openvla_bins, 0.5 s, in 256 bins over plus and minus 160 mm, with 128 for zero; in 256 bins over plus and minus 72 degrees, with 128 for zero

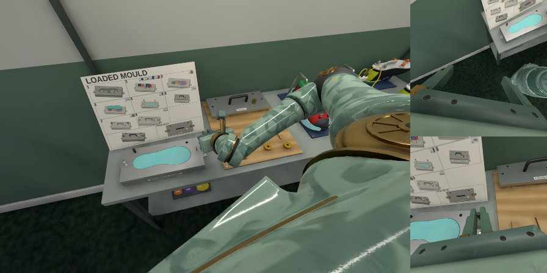R 6 -13 623, -32 -24 92, 92 -31 24, 9. L -449 130 141, -15 8 98, 88 45 10, 110. Base. Head -37 52. Camera 590, 0 -62 -79

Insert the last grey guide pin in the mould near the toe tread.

113 127 130 128 128 128 0 128 128 128 128 128 128 255 128 128 128 128 128
